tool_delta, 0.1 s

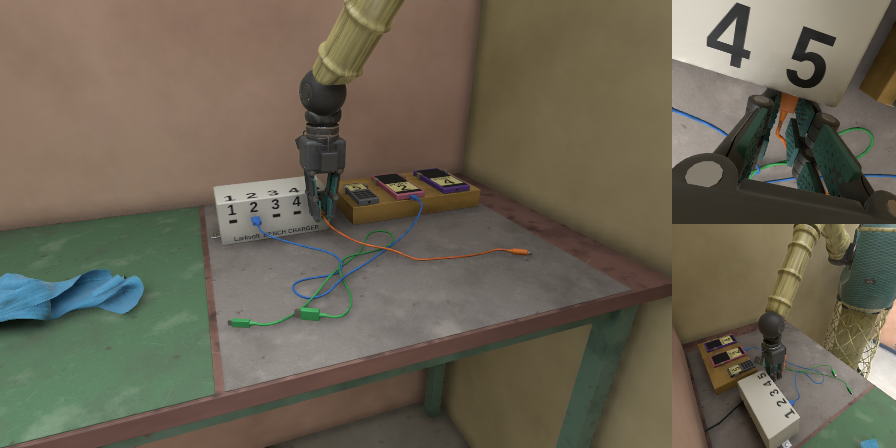R -34 328 792, -4 100 -1, 95 4 32, 17. Camera 394, -1 42 91, 100 1 0

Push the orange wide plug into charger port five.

R500500500500500500510
